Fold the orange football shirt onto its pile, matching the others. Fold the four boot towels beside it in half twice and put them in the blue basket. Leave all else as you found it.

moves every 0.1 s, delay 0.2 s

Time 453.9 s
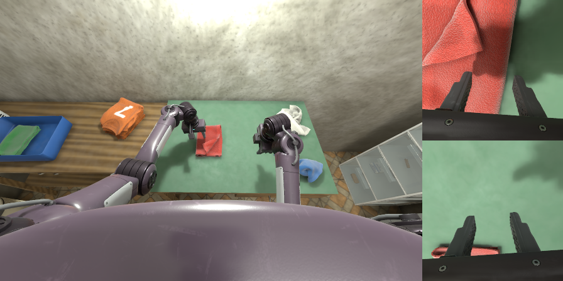C560 R553655331500599514501514401044e550619236 L483682360517599500401517500052e447604281 E500560

L501507499
L501506499
L500504499
hold
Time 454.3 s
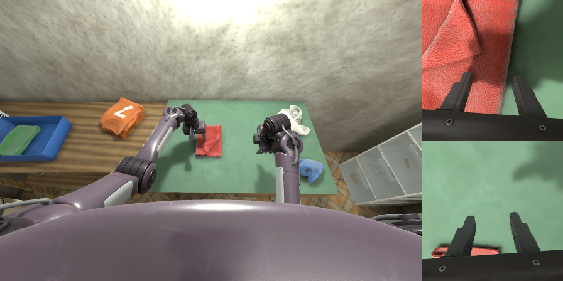C560 R553655331500599514501514401044e550619236 L483686360517599500401517500052e447603282 E500560

hold
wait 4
L500501498
L501502498
L501502499
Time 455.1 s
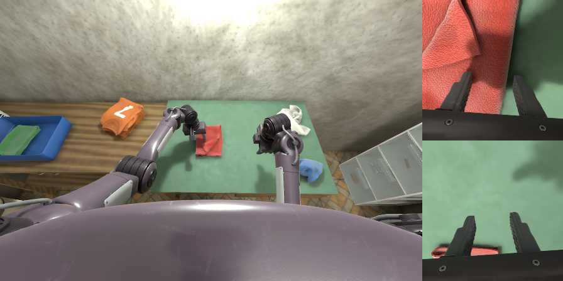C560 R553655331500599514501514401044e550619236 L483686360517599500401517500052e447603283 E500560

L501501499
L500502499
L501502499500500499492
L502500499
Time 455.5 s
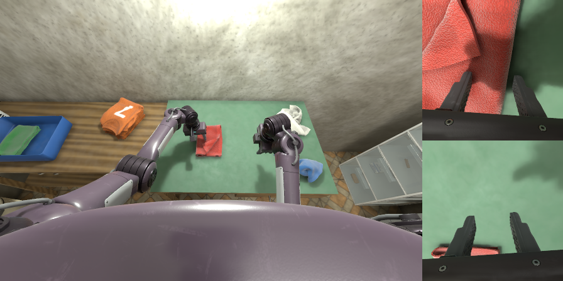C560 R553655331500599514501514401044e550619236 L483688360517599500401517500052e447602283 E500560

L503499499500500500485
L503499498
L502500498500500501490
L503501498500500500490
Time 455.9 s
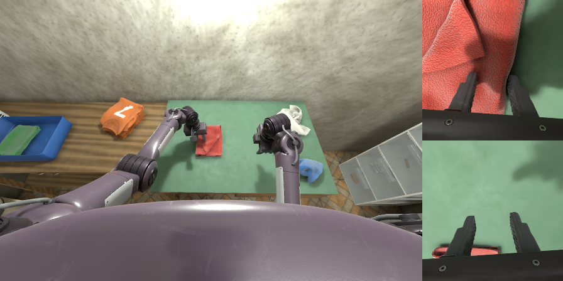C560 R553655331500599514501514401044e549619236 L485688360518598500402518500037e447602284 E500560

L503501499500500500493
L503501499
L503502498500500500491
L504502498
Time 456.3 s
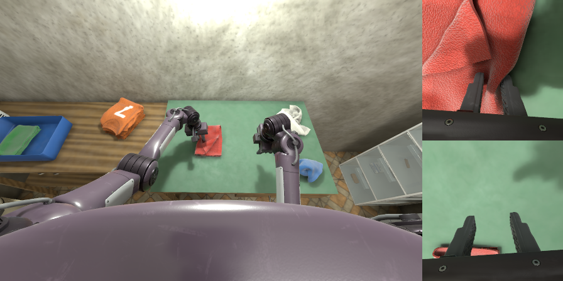C560 R553655332500599514501514401044e550619237 L486688361517598500402517500022e448602284 E500560

L504502498500500500493
L505502498
L504503497499500500495
L504503497499500500495
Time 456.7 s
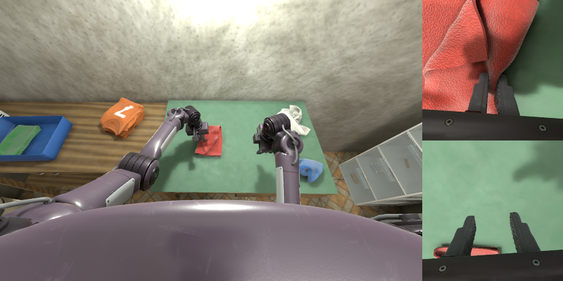C560 R553655332500599514501514401044e550619237 L487687361517598500402517500010e449601285 E500560

L503502497
R500499499 L503502496500500499500
hold
L501502497
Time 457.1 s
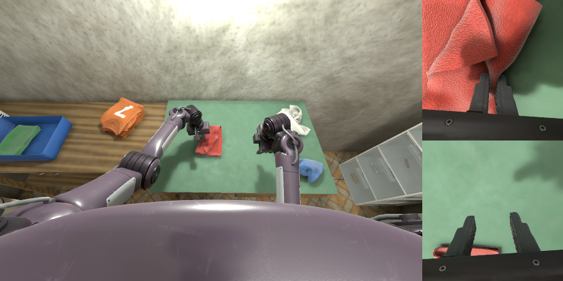C560 R553655332500599514501514401044e550619237 L488687361517599500401517500008e450601285 E500560

hold
hold
L500499499e499496505
Le497491510
Le495487514
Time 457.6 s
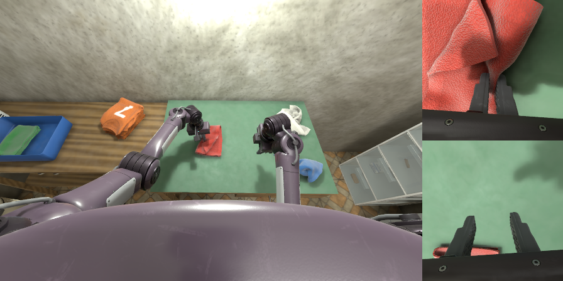C560 R553655332500599514501514401044e550619237 L488687361517598500402517500008e449601285 E500560

Le496485516
Le498484516
Le500484515
Le501484514
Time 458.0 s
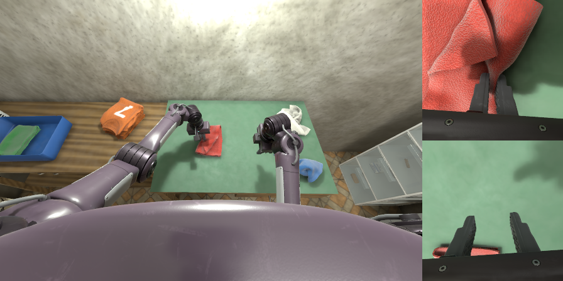C560 R553655332500599514501514401044e550619237 L488687361517598500402517500008e447596291 E500560

Le503484513
L500500498e505484512
Le507485510
Le509485509
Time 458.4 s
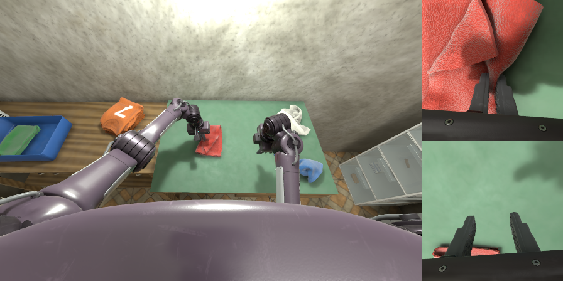C560 R553655332500599514501514401044e550619237 L488687361517598500402517500008e448590296 E500560

Le511486508
Le511487507
Le512490505
Le513490504
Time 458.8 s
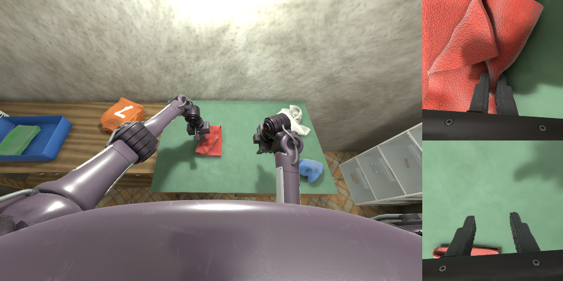C560 R553655332500599514501514401044e550619237 L488687361517598499402517500008e451585299 E500560

Le513491503
L500498499e504495501
L502495498501499499500e488500501
L503493495502499499500e476502503
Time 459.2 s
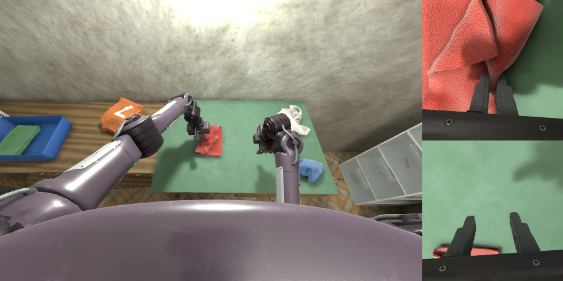C560 R552655332500599514501514401044e549619237 L488687361517598499402517500008e454582300 E500560

L503490494e478502500
L503486496501500498500e483501500
L503484497501500498500
L503482497502499498500
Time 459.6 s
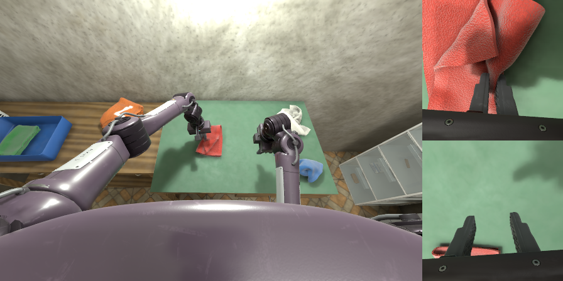C560 R553655331500599514501514401044e550619236 L490683360519598502402519500008e443583300 E500560

L503482497
L502482498502499498500
L501481498503499498500
L500480497503500498500
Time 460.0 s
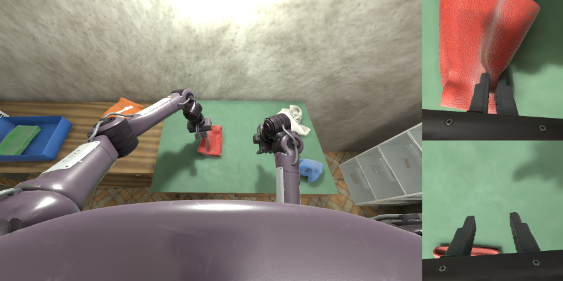C560 R553655331500599514501514401044e549619236 L491675360520598505402520499008e435583300 E500560

L499479497503499498500
L499478497504499498500
L498478496504499499500
L497479496504499499500
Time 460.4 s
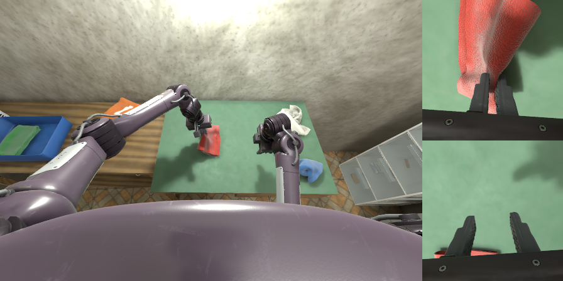C560 R553655331500599514501514401044e550619236 L491665359522597511403523500008e426583298 E500560

L497480496504499498500
L496481496504499498500
L495482496504499498500
L494483495504499499500
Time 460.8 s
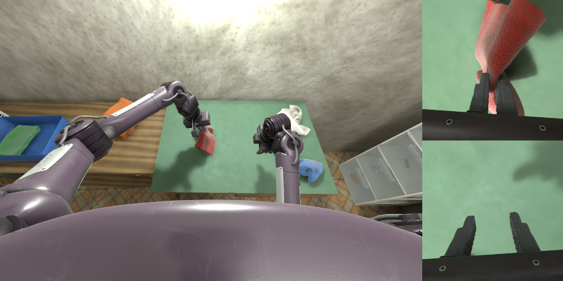C560 R553655331500599514501514401044e550619236 L489658358524596517403524499008e419582296 E500560

L492484494503499499500e485495496
L490486494503499499500e484494496
L489487494503499499500
L488488494503499499500
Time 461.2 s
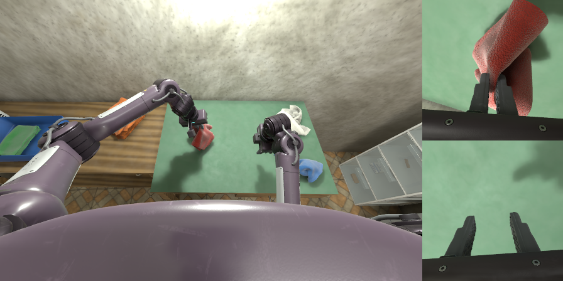C560 R553655331500599514501514401044e550619236 L486651356524594522403525499008e411580294 E500560

L488488494503500499500
L488490494502500499500
L488491494502499499500
L489492495502499499500
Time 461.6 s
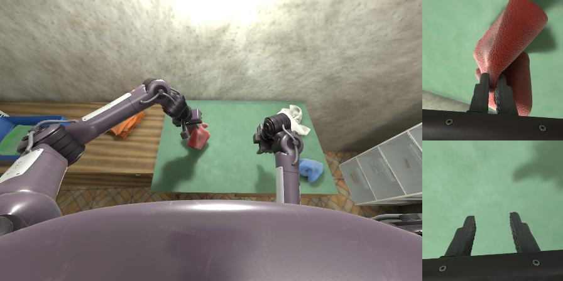C560 R553655331500599514501514401044e550619236 L480646354525593526403526500008e404579290 E500560

L490493495502500500500
L493495496502500500500
L497497498501500499500
hold
